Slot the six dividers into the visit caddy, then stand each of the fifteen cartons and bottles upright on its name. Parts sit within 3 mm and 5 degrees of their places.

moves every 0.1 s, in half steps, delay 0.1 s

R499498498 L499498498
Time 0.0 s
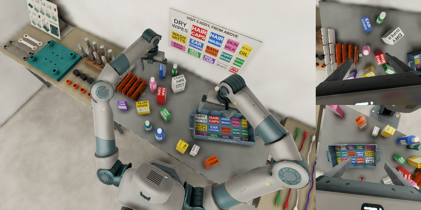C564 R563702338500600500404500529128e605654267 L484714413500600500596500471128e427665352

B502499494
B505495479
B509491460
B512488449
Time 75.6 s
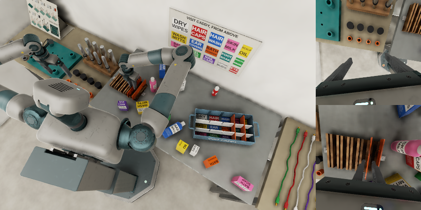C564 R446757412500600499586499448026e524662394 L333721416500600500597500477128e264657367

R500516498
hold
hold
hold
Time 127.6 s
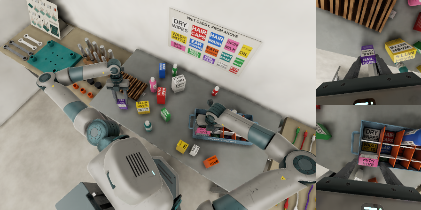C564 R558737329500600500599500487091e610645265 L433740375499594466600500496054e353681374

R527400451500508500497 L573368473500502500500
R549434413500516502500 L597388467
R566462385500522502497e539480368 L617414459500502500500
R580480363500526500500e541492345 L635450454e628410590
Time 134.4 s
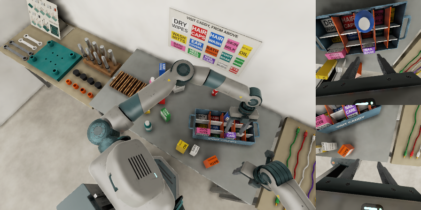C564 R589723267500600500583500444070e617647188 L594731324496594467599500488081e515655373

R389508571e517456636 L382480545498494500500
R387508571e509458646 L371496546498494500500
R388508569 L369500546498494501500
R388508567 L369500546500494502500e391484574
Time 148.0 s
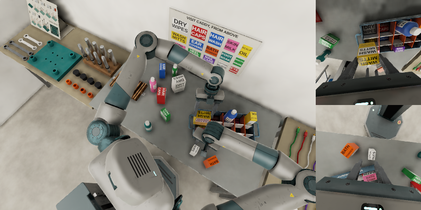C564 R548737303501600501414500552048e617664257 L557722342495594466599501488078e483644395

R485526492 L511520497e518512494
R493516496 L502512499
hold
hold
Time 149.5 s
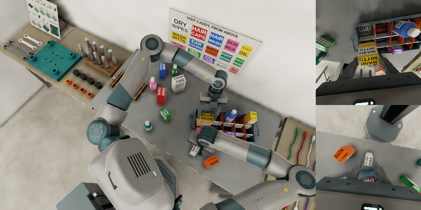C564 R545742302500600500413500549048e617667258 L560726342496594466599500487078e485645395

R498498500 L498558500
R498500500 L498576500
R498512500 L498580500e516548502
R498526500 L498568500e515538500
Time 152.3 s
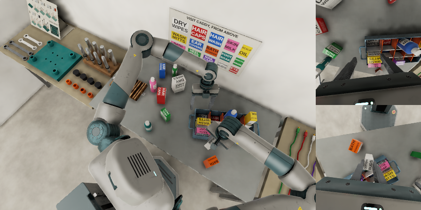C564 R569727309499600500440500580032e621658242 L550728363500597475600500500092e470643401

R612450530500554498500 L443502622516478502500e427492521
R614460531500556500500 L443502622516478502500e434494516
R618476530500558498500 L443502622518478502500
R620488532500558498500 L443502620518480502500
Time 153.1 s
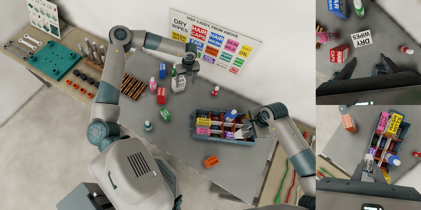C564 R609721320499600500504500600032e622656236 L531729405502600494597500526092e446642406

R537556507500520498500 L464512571512486503500
R517546504 L476514548
R506530500 L485512527506496501500
R500516500500500498500 L492508515504498501500
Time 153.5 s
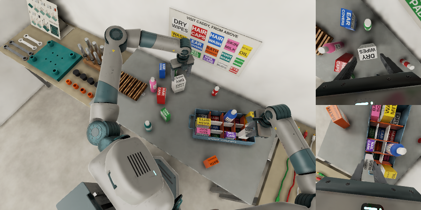C564 R615730322500600500513500599032e623661237 L526732416501600499595500532092e443644407

R498508500
hold
R499500498 L499498498
hold
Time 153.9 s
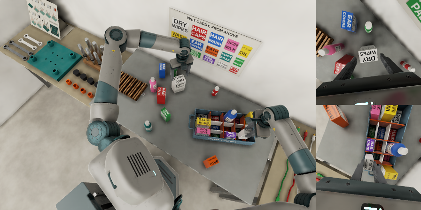C564 R615731322500600500513500599032e623662237 L525733417500600500595500533092e443644407

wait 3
R499498498
L500496498
hold
hold
R499512496
R499532496
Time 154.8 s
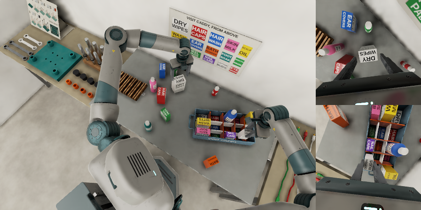C564 R615732322500600500513500599032e623662237 L525732417500600500595500533092e443644407

R499560496
R500576498 L499502498
R499578498 L499514498e513502499
R498566500 L499528498
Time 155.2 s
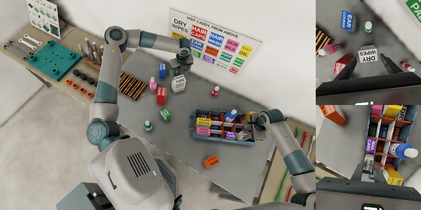C564 R615744321500600500513500599032e623668237 L525733417500600500595500533092e443644407

R498546500 L499544498
R499528498 L499552498500500500497
R499514498 L498546500
R499504498500500500513 L499530498500500500497
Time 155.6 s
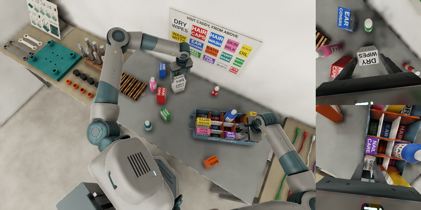C564 R615750321500600500513500599032e623672237 L525742416500600500595500533089e444647408

L499514498500500500497
L499504498500500500497
L499500498500500500497
L498498500500500500497
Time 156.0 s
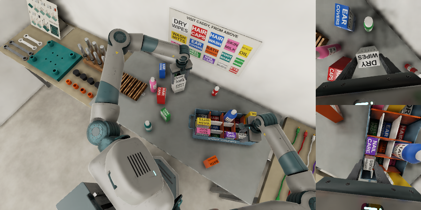C564 R615750321500600500513500599045e623672237 L525744416500600500595500533083e445648408

L499498498500500500497
L498498500500500500497
L499498498500500500497
hold
L499498498500500500497
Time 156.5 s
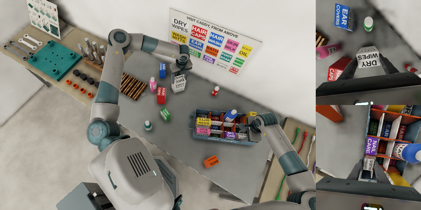C564 R615750321500600500513500599045e623672237 L525744416500600500595500533078e445648408

hold
L499498498500500500497
R498496500 L499494498
R498478500e499484504 L499478498e506500500
R499454498 L501456496500502500500e501478494
R491424494500504500500 L509430482500504500500e506468491
R481410485500512500500 L520416462500508500500e518456486
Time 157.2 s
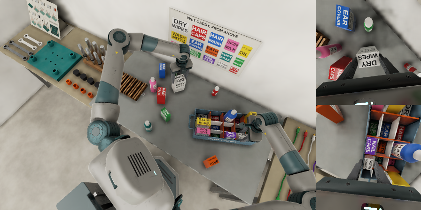C564 R615746322500600500513500599045e623668237 L525740416500600500595500532078e444645408

R455424466500526500500 L539422434500514500500
R431452446500542500525 L552438414500518500500
R410478430500554500500 L560452400500522500500
R400492423500560500500 L563458396500524500500e572470477
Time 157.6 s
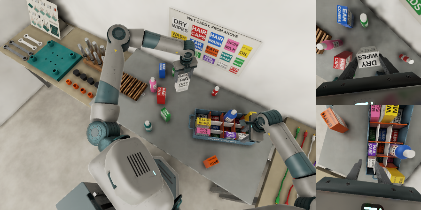C564 R606734315500600500530500596070e624662231 L532727405500600500597500524078e451639405

R394498420500564500500 L564460394500524500500e575470473
R390502419500564502500 L564462394500524500500e578472470
R390502419500564502500 L564466394500522500500e581476467
R392502419500564502500 L564470392500524500500e581480465
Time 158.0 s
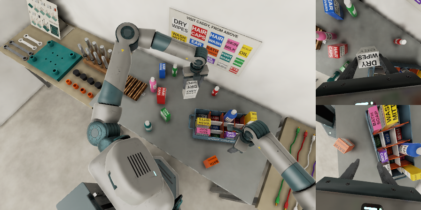C564 R588734302501600500563499578070e624661225 L544721387500600500600500510078e464633400

R399504425500560502500 L564480392500524500500e586486462
R410508432500554502500 L562490392499524498500e584492461
R430512450500540502500 L557502403498520500500
R453514466500528502500 L550512418499518498500
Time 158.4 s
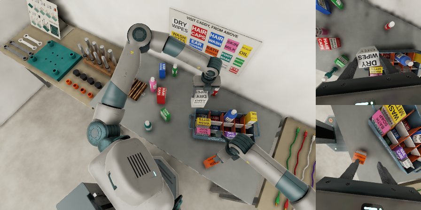C564 R572735289501600501586499551070e624660223 L555718368500600500600500495078e478630393

R470514480500516502500 L535520443500514500500
R482510489 L519524464
R489504495498504501500 L509518482
L502512490
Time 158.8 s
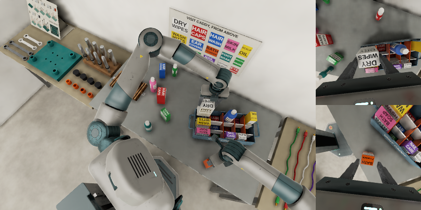C564 R567737286500600501590499543070e624662224 L562721359499600500599501488078e486632389

L499506496499502498500
hold
hold
hold
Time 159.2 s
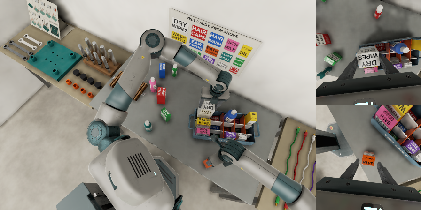C564 R567738286500600500591500542070e624662224 L562723358500600500599500487078e486633390

hold
hold
L496498499
R496498501 L496498501
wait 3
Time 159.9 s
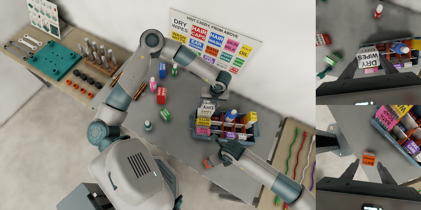C564 R567738286500600500591500542070e624662225 L562723358500600500599500487078e486633390

hold
L497512497502500500500
L495530497
L495558497
R498502500 L496576499e519542505
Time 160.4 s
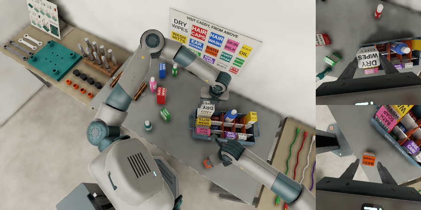C564 R567738286500600500591500542070e624662225 L562726358500600500599500487078e487636390

R498514501500502500500 L496580501e519542505
R496528501502504500500 L498568500
R496544501 L498546500
R496552499500502498497e502532509 L496528499
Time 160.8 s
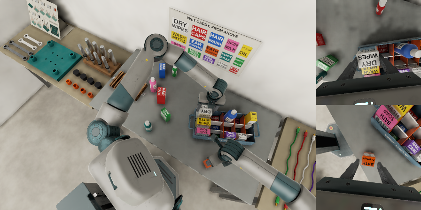C564 R567741286500600500591500541070e624665225 L562740358500600500599500487078e490642391

R498544500 L498512500
R498530500500500498497
R498514500
R498506500500500500497
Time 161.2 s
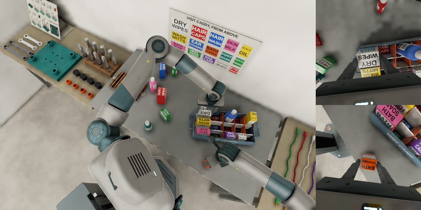C564 R567748286500600500591500540064e625668226 L562742358500600500599500487078e490643391

R496500499
R496498499500500500497 L496500499500500500513
hold
R498498500500500500497
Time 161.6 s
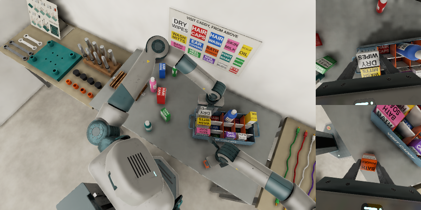C564 R566749286500600500591500540058e625669226 L562742358500600500599500487091e490643391

L498498500
R498498500500500500497
hold
R498498500500500500497 L498494500
L498476500
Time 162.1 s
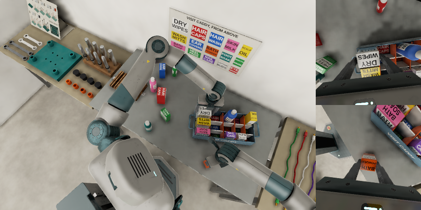C564 R567749286500600500591500540054e625669226 L562742358500600500599500487091e490643391

R498494500 L498452500
R498478500 L496420499
R500454502 L491400502
R506426516500504500500 L472404514e460448502
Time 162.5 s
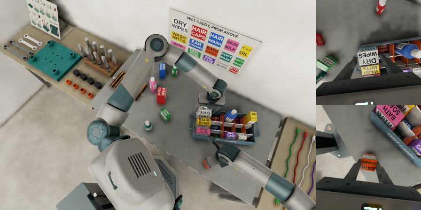C564 R567747286500600500591500540054e624667226 L562734358500600500599500487091e487637391

R517406531500510500500 L448426526500500500497
R533404556500518500500 L419462544
R545412575500522498500e492446525 L398490555500498500497
R554424588500526498500e488452538 L387508562
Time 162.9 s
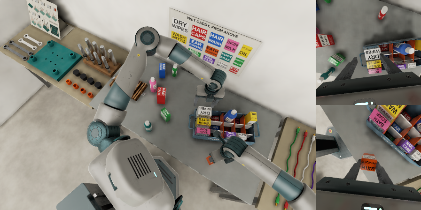C564 R571732292500600500594500534054e623657227 L553722363500600501599500487085e474631395

R557428593500528498500e489460543 L384512562500498500497
R561436594500530500500e488468547 L384512562
R563444594502530500500e487476550 L382512559500498502497
R566460599502530499500e484482562 L382512559
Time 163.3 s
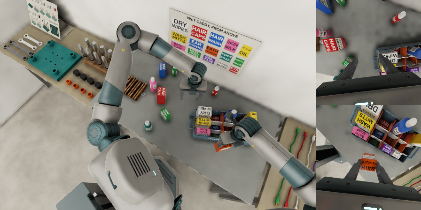C564 R581720308499600499598501517054e621650235 L533724374501600501599499488079e453633403

R567476601500532498500 L384512562500498502497
R569494604500532498500 L384512562e374528516
R565508601500530498500 L386514560500500502497e376530510
R554532582502526499500 L394518554e387532505
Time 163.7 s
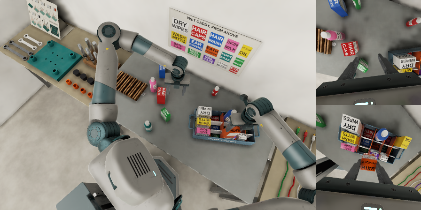C564 R593716326499600499600501498054e618650247 L512727385500600500599500489073e429638406

R539552557502518499500 L408522547500500502497e407536501
R523558531502510499500 L434526531
R513548514 L460526519502498500500
R505532503500502498500 L480520507
